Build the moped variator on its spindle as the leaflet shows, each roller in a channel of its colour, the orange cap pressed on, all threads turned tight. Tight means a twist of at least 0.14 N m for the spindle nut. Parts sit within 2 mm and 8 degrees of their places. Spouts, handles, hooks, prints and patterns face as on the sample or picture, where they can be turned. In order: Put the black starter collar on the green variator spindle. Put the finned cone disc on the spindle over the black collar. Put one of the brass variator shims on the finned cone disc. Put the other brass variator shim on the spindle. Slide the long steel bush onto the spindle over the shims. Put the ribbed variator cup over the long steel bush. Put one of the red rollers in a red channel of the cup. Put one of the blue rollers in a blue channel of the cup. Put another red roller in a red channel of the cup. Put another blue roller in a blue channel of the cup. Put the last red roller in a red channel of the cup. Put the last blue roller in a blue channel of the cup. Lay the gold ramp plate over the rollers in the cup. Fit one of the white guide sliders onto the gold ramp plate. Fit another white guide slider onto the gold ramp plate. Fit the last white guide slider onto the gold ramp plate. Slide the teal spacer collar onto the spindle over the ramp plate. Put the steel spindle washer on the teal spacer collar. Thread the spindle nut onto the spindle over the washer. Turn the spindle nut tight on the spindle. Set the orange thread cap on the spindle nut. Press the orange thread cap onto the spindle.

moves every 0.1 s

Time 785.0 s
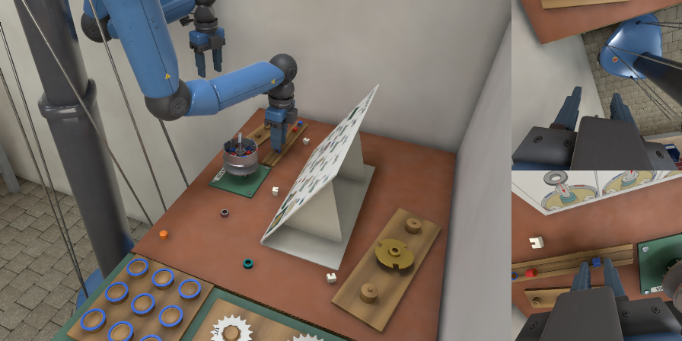C538 R518668494500600500453500412024e454605446 L466636542502600500424501435049e389600544

R500507500500502500500
R500508500500503500500
R500507500
R500504500500501500500
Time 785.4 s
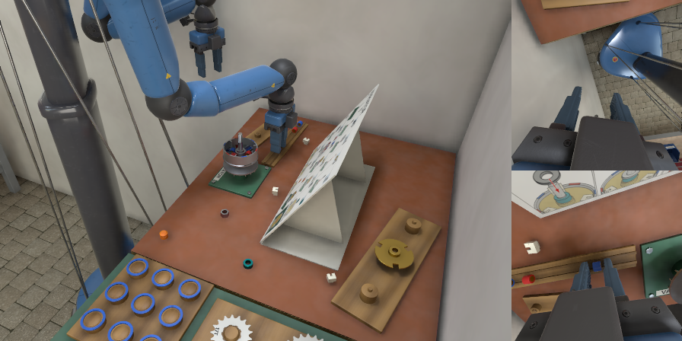C538 R518672494500600500451500413024e454605446 L466636543501600500424501435049e389600544

hold
hold
R500500500500500500497
hold
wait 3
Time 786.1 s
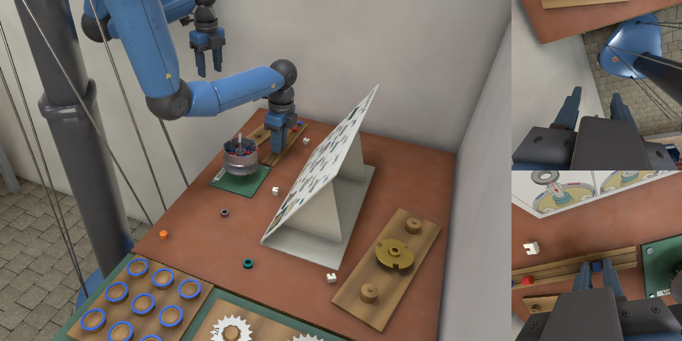C538 R518672494500600500450500413021e454605446 L466636543501600500424501435049e389600544

R499500499500500500497
hold
R500500500500500500497
hold
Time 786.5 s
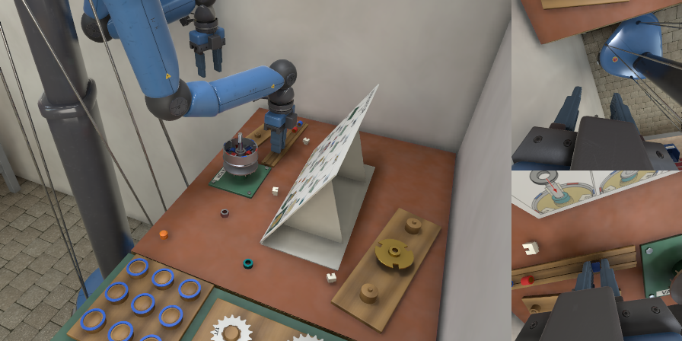C538 R518672494500600500450500413015e454605446 L466636542502600500424501435049e389600544

R500500500500500500497
hold
R500499500500500500497
hold
R500500500
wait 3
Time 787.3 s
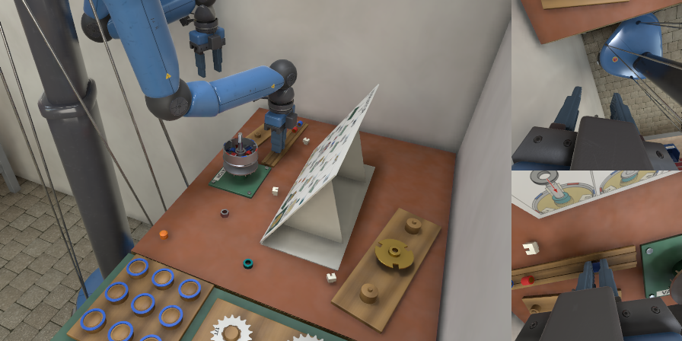C538 R518672494500600500450500413012e454605446 L466636543501600500424501435049e389600544

R500491500
R499482499500498500500
R496477495500492500500
R493475492500487500500
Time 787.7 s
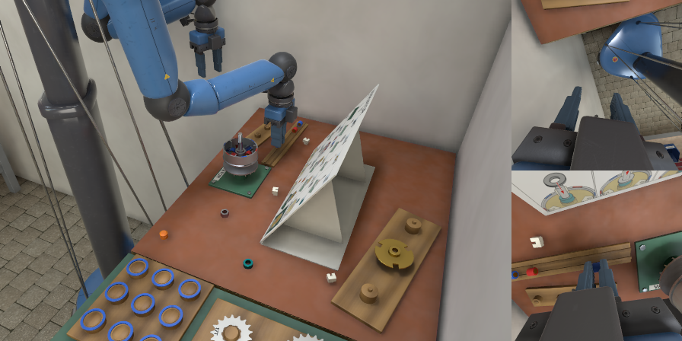C538 R517665493500600500455500411012e453606445 L466636543501600500424501435049e389600544

R491478490500483500500
R490483489499481500500
R490486490499481500500
R490486490499482500500
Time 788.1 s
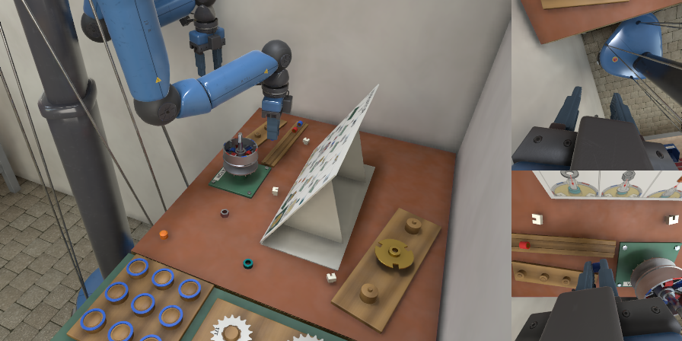C538 R513657488500600500481500402012e448606442 L466636542501600500424501435049e389600544

R491486489499482500500
R491487489500481500500
R490487489500481500500
R490487489499482500500
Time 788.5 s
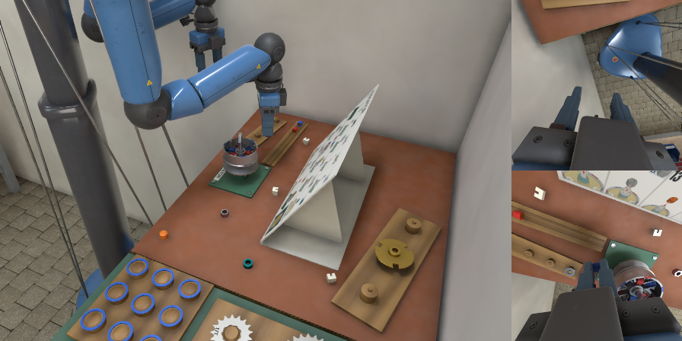C538 R509651484501600499510499401012e444606439 L466636543501600500424501435049e389600544

R490489489499482500500
R490490489499482500500
R490492489499481500500
R489493489499481500500
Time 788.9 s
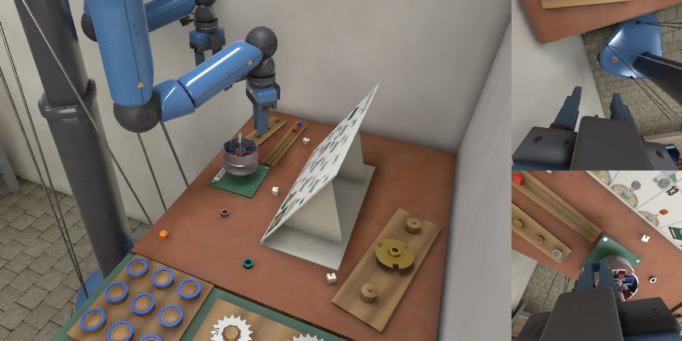C538 R504646479502600498538498408012e439606435 L466636543501600500424501435049e389600544

R488496488499482500500
R488499488499482500500
R490501490500484500500
R492503492500488501500
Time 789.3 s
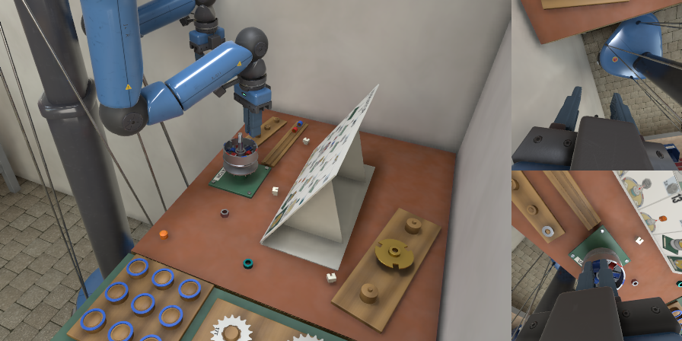C538 R499646474502600498561497421012e433606432 L466636542502600500424501435049e389600544

R495502496499494501500
R498501499499498500500
hold
hold
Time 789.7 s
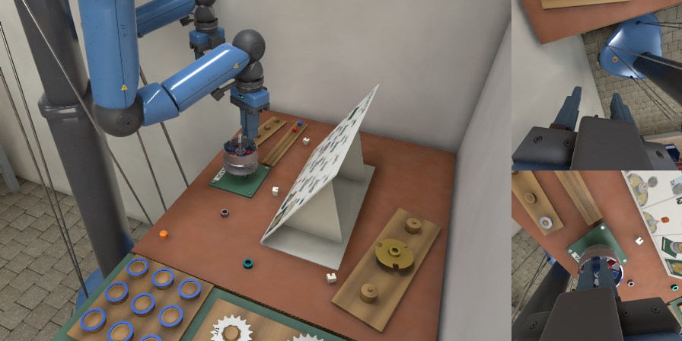C538 R498646473502600497566497425012e432606431 L466636543501600500424501435049e389600544

R497504498500499499500
R494508495499498499500
R494510495498498499500
R496509497499498499500
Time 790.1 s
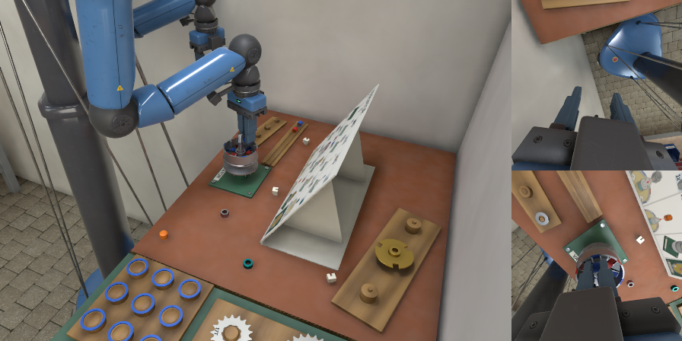C538 R496649471503600496568495427012e430605429 L466636542502600500424501435049e389600544

R498508499
R499506500
R500504499
R501502499500501500500
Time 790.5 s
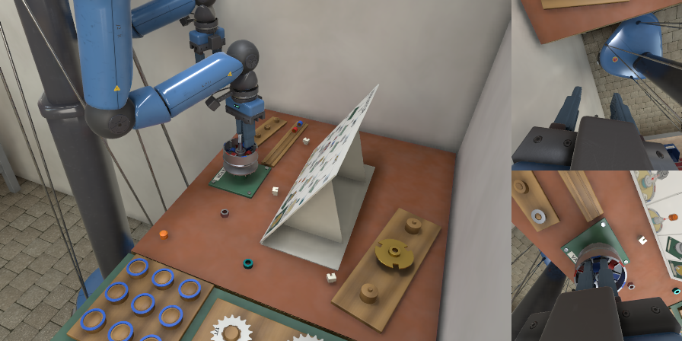C538 R496652471504600496568495427012e428605428 L466636543501600500424501435049e389600544

R501501499500502500500
R501500500500503499500
R501501500500504499500
R501501499500503500500
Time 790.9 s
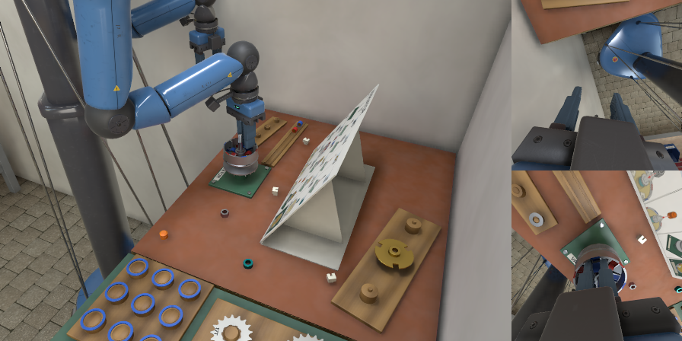C538 R496653471504600496565494424012e428605428 L466636542502600500424501435049e389600544

R501501499500503501500
R500502500500503500500
R500503500
R500503499
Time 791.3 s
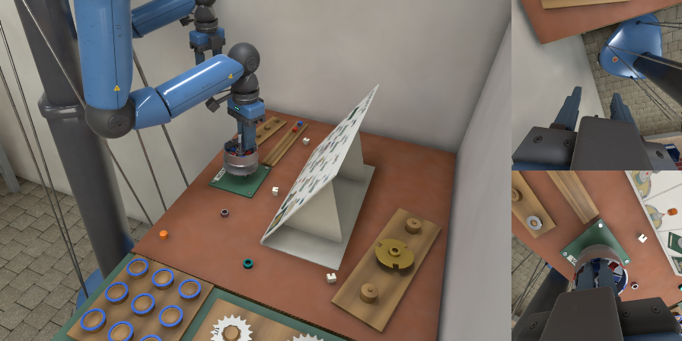C538 R496653471504600496562494422012e428605428 L466636543501600500424501435049e389600544

hold
hold
hold
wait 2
R500500501500500500503
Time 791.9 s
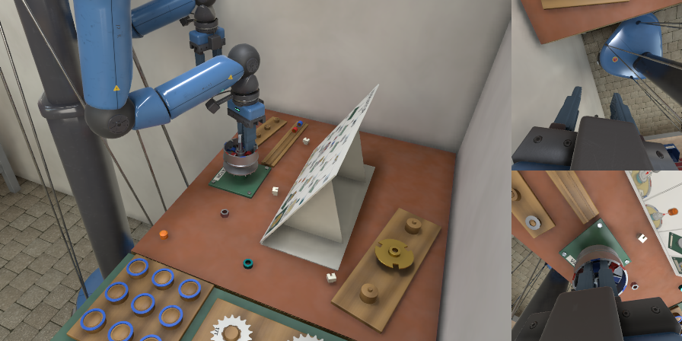C538 R496654470504600496562494422012e428605428 L466636543501600500424501435049e389600544

hold
R500500500
hold
hold
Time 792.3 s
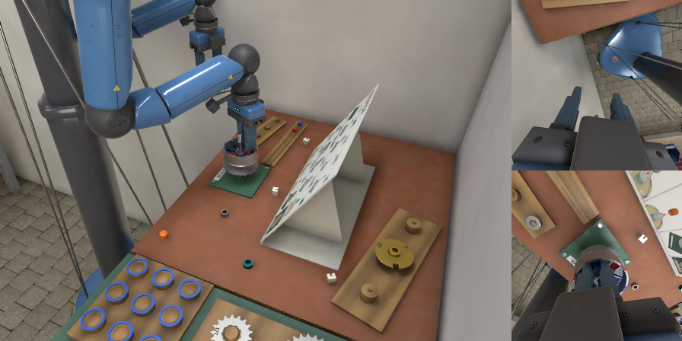C538 R496654470504600496562494422015e428605428 L466636543502600500424501435049e389600544

R500499500
R500499500500500500496
hold
hold
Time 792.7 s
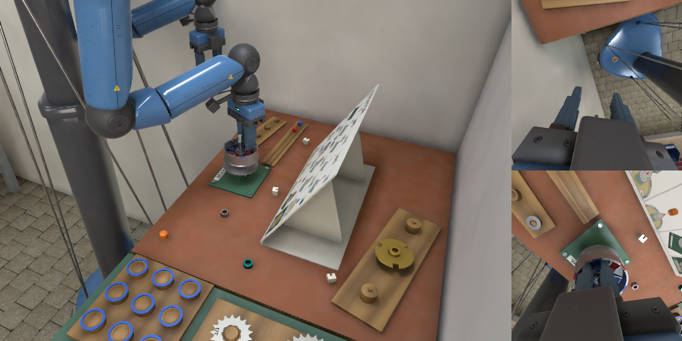C538 R496654470504600496562494422015e429605428 L466636542501600500424501435049e389600544

hold
hold
hold
R499497500
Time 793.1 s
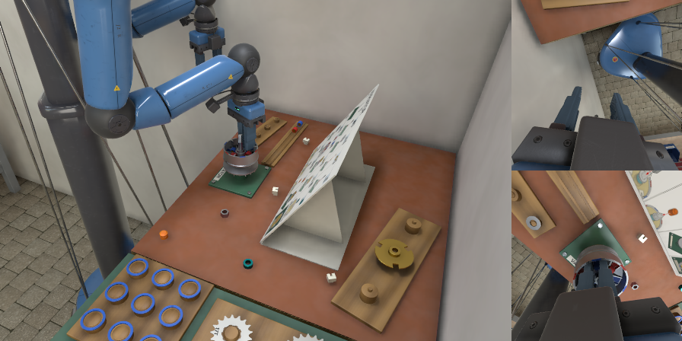C538 R496654470504600496562494422011e429605428 L466636543502600500424501435049e389600544

R499492500
R501487501
R504484503501500501503
R508486509502503502513
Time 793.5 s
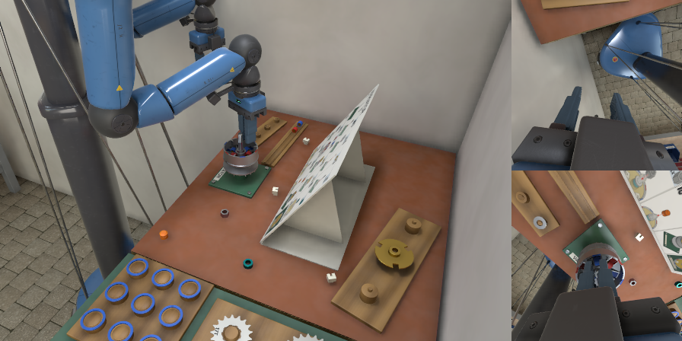C538 R497648472503600497562496422011e430605429 L466636542502600500424501435049e389600544

R516490518502508502500
R520498524501513501500
R520505527501516500500
R519509528501518500500
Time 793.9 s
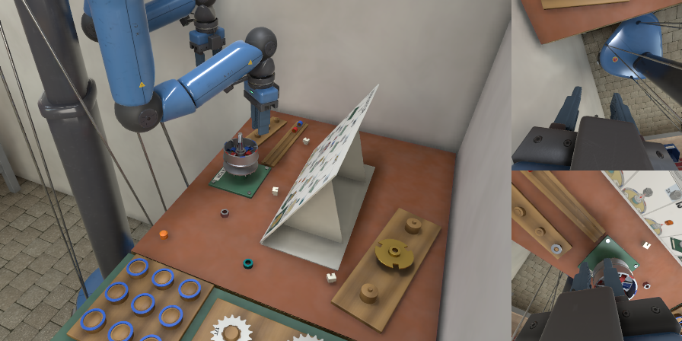C538 R506648482501600498544498410024e440606436 L466636543501600500424501435049e389600544

R519510527501518500500
R518510526501518500500
R518511526501518500500
R518512526501518500500
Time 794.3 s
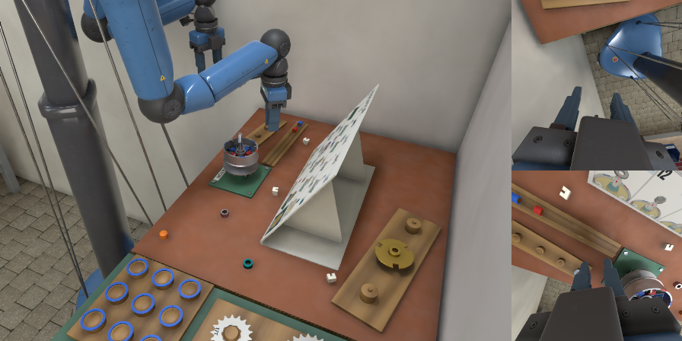C538 R514653494500600499517499402024e451606444 L466636542502600500424501435049e389600544

R518513526501518500500
R518513526500518499500
R518513526500518499500
R518514526501518500500
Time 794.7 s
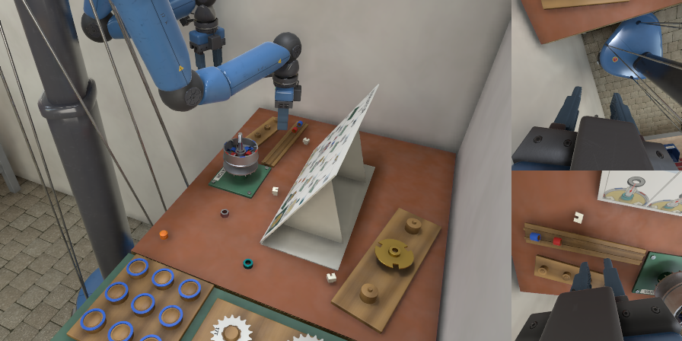C538 R522659506500600499489499401024e460603453 L466636543502600500424501435049e389600544

R517514526501517500500
R517514526501517500500
R517514526501518500500
R516512523501516500500
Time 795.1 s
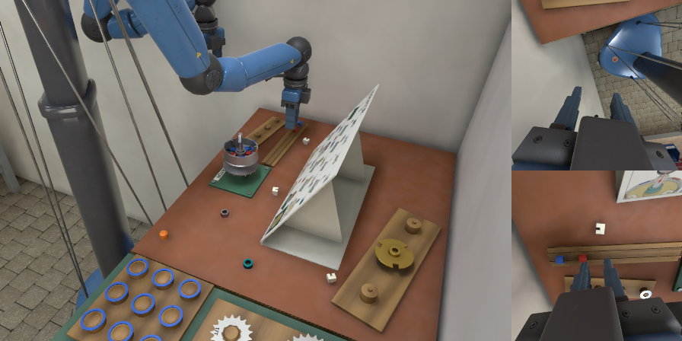C538 R530666517500600499463499407024e470598463 L466636543502600500424501435049e389600544

R512509518501512500500
R507506511500508500500
R503502504
hold
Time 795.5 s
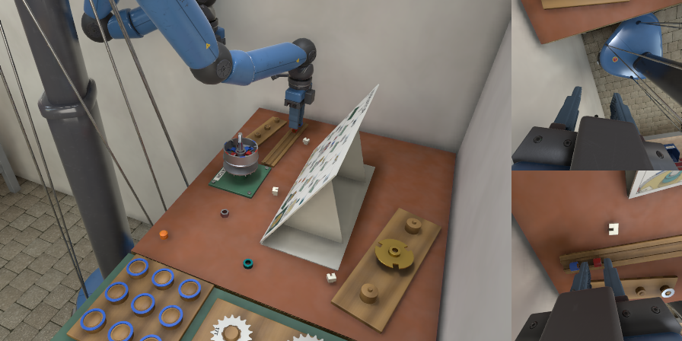C538 R533668521499600499454499411024e475595468 L466636543501600500424501435049e389600544

hold
R499503499
R499507500
R500509500
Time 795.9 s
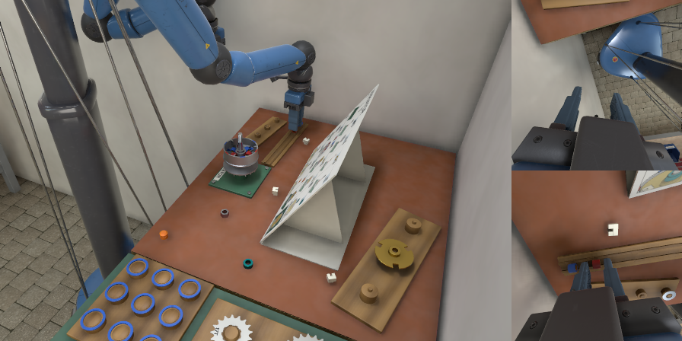C538 R532670521499600500454499411024e475595468 L466636542502600500424501435049e389600544

R501507500501501499500
R500504500
R499501500500500500500
hold
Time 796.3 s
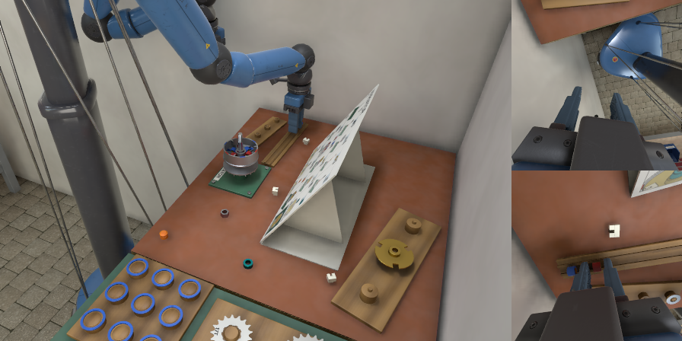C538 R533672521500600500454500411024e475595468 L466636542502600500424501435049e389600544

R500500500500500500497
hold
hold
R500499500500500500497
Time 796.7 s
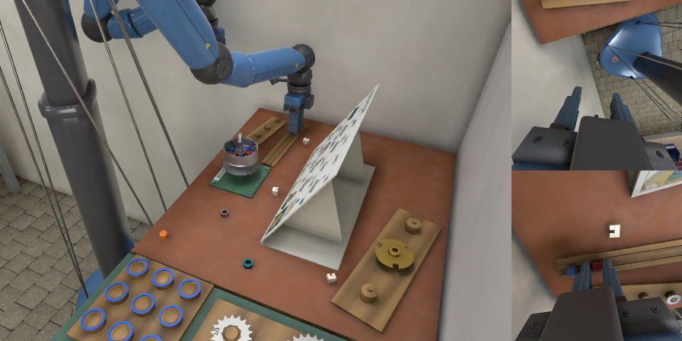C538 R533672521500600500454500411018e475594468 L466636543501600500424501435049e389600544

hold
R500500499500500500497
hold
R500500500500500500497
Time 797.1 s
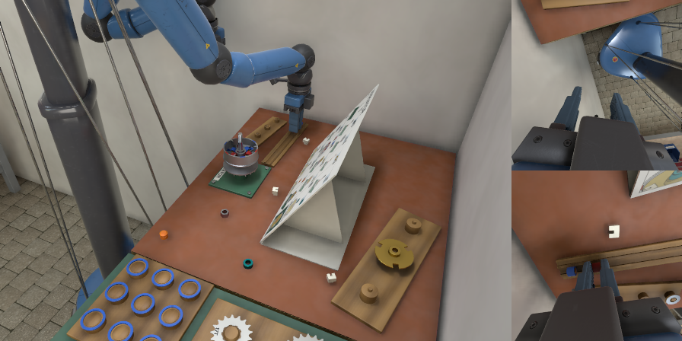C538 R533672521500600500454500411012e475595468 L466636543502600500424501435049e389600544

hold
R500500500500500500497
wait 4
R499492500
R498484499500501500500
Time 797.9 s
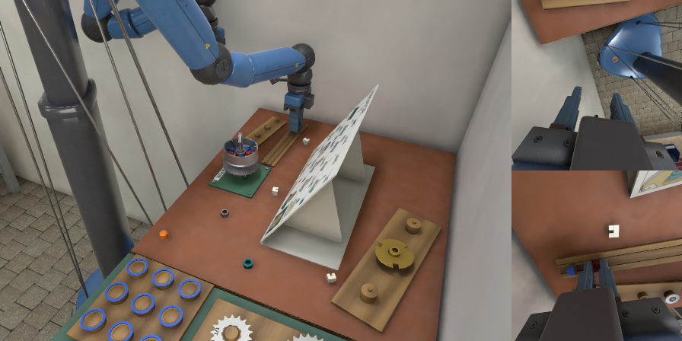C538 R533670521500600500454500411012e475595468 L466636543501600500424501435049e389600544

R493479492500505500500
R486476484500509500500
R479477477500513501500
R474481472499516501500
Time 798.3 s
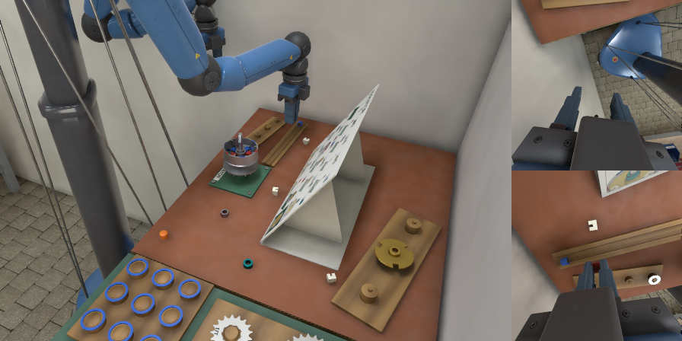C538 R527661515500600501443500418012e468600461 L466636543501600500424501435049e389600544

R473484470499517501500
R473484470499518501500
R473484470499518501500
R473484470499518501500
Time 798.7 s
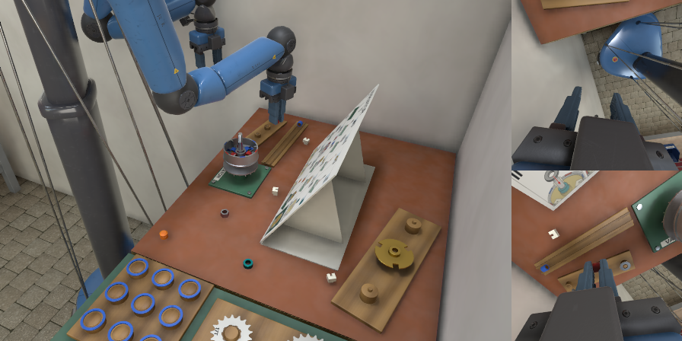C538 R515653502499600500423499436012e456605449 L466636542501600500424501435049e389600544

R472484470500518501500
R472484470500517501500
R473486469499517501500
R474489470499518501500
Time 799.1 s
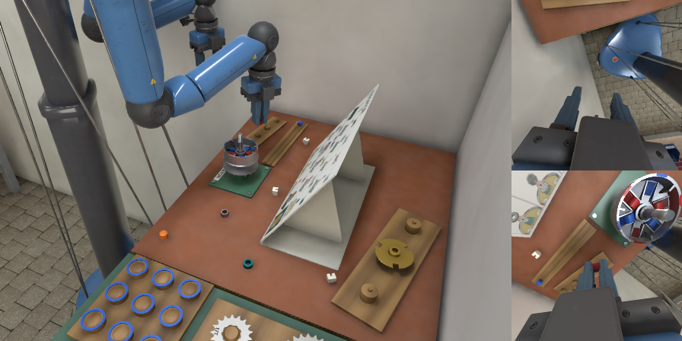C538 R503646489498600500409499458012e444606439 L466636542501600500424501435049e389600544

R474494471499517501500
R475498473499516501500
R481502478499513501500
R488505486499508500500
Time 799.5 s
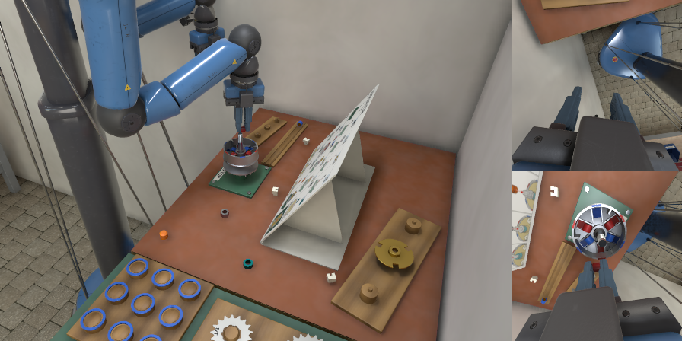C538 R492645477497600500402497482012e432606430 L466636542502600500424501435049e389600544

R495504494499504500500
hold
R500500500
hold
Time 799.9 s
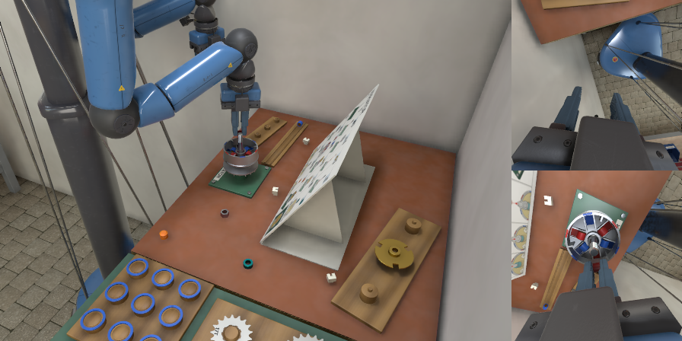C538 R491646475497600499401497485012e430605428 L466636543501600500424501435049e389600544

R500501499
R501504496500500501500
R501508492500501502500
R501509492500501502500
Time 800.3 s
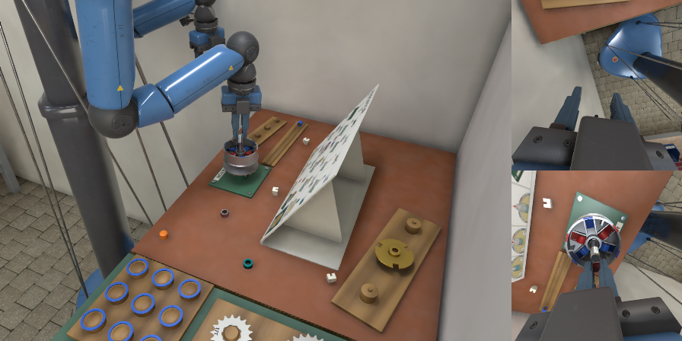C538 R491648474496600499401496486012e430605429 L466636542502600500424501435049e389600544

R501509494
R501508497500501501500
R500507499
R500504500500499500500
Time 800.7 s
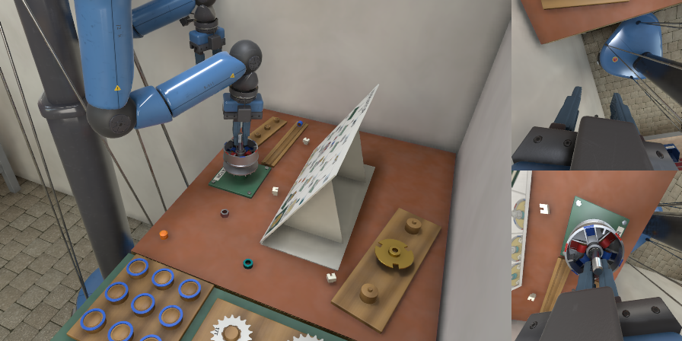C538 R492652472494600500401494487012e429605429 L466636542501600500424501435049e389600544

R499501500
R498500500500498500500
R499501501500497500500
R499501501500497500500
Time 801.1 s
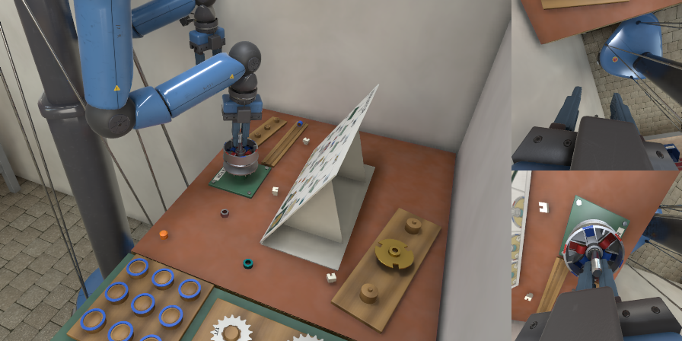C538 R491652472494600499402494483012e429605428 L466636542502600500424501435049e389600544

R499501500500497500500
R499501500500497500500
R499502500500497500500
R499503499
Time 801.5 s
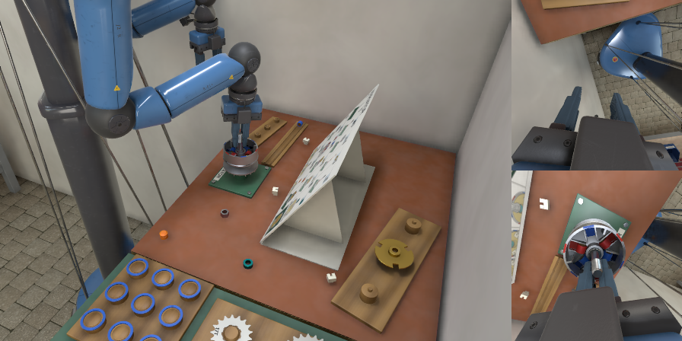C538 R491653472494600499402494479012e429605428 L466636543501600500424501435049e389600544

R500503499
R500502500
hold
hold
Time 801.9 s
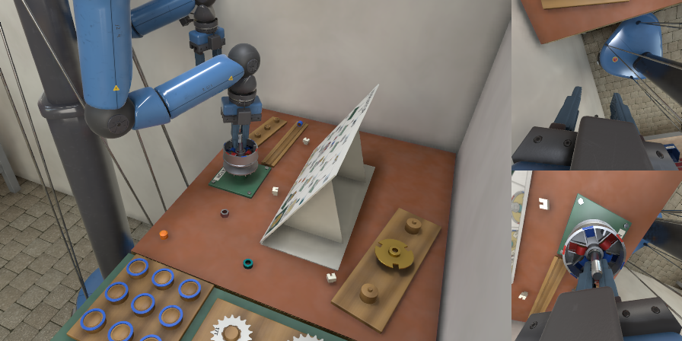C538 R491654472494600499402494479012e428605428 L466636542502600500424501435049e389600544

hold
R500501500500500500503
hold
hold
hold
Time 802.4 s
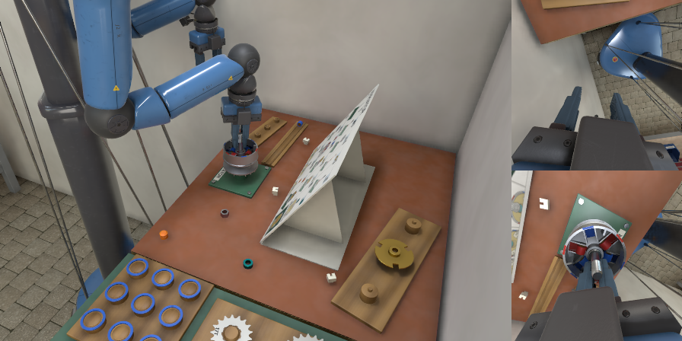C538 R491654472495600499402494479012e428605428 L466636543502600500424501435049e389600544

hold
R500500500
R500500500500500500496
hold
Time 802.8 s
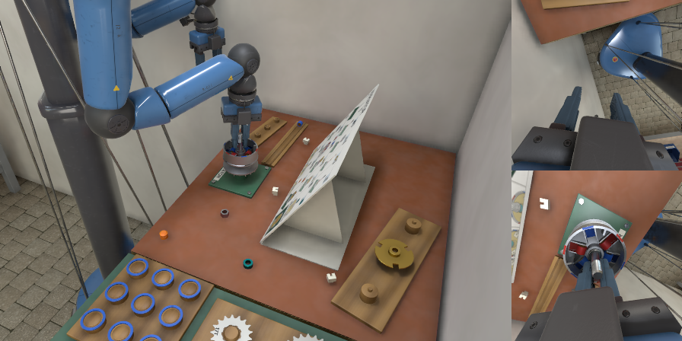C538 R491654472495600499402495479015e428605428 L466636543501600500424501435049e389600544

hold
hold
R500498500
R500493499
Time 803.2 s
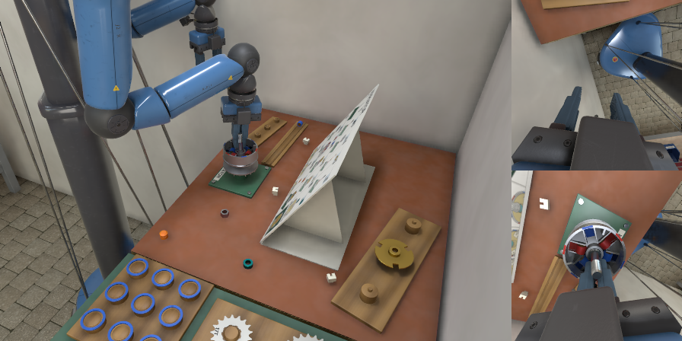C538 R491653472495600499402494479009e428605428 L466636543502600500424501435049e389600544

R500487501
R500484504500500499500
R504486512500498498515
R511490523501494498500
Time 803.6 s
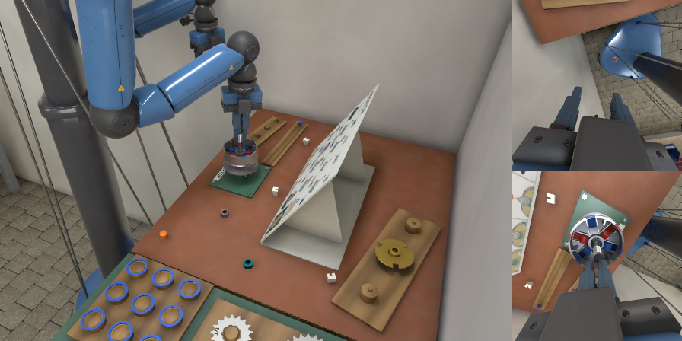C538 R492647476497600499403497476009e430605429 L466636542502600500424501435049e389600544

R520496532501489498500
R527504536501486499500
R531509537500485500500
R532511537500484500500
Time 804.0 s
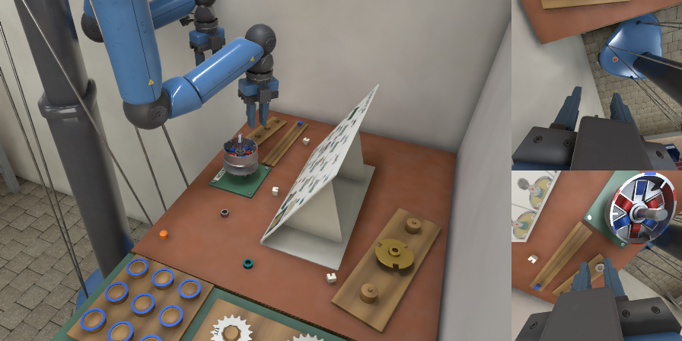C538 R504649492498600499410498456024e444606439 L466636543502600500424501435049e389600544

R532512537501484499500
R530513536501484499500
R530514536501484499500
R530515536501484499500
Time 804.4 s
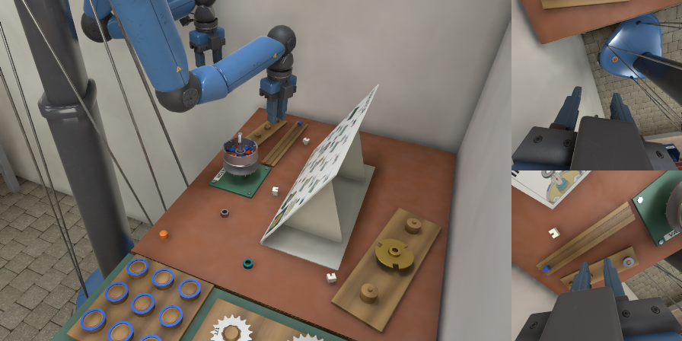C538 R518655508499600499424499435024e458604452 L466636542502600500424501435049e389600544

R530517535501484499500
R530519535501485499500
R529520534501485499500
R528519533501485499500
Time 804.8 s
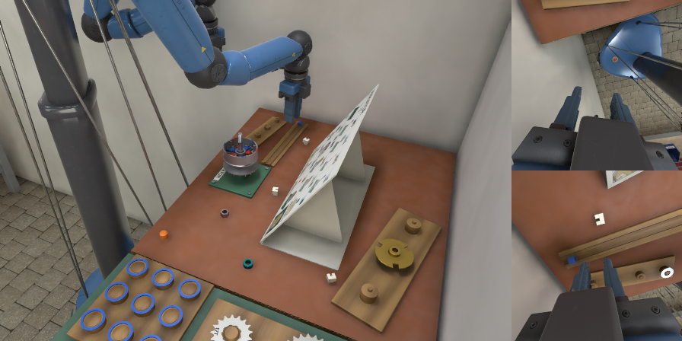C538 R531664523500600499441499419024e472596466 L466636543502600500424501435049e389600544

R524515527501487500500
R516510519501491500500
R509506510501495499500
hold
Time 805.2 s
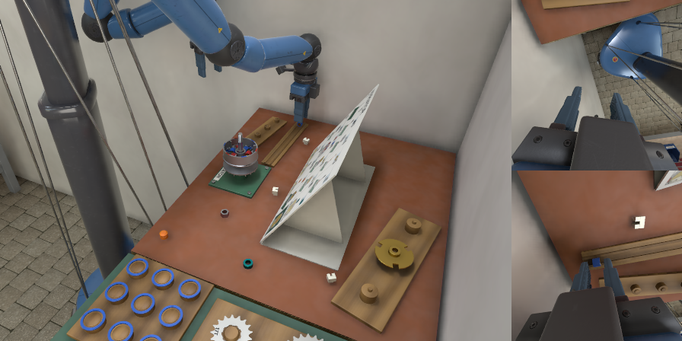C538 R538668530500600500452500412024e482587476 L466636543501600500424501435049e389600544

R500500500
hold
R500500500
hold
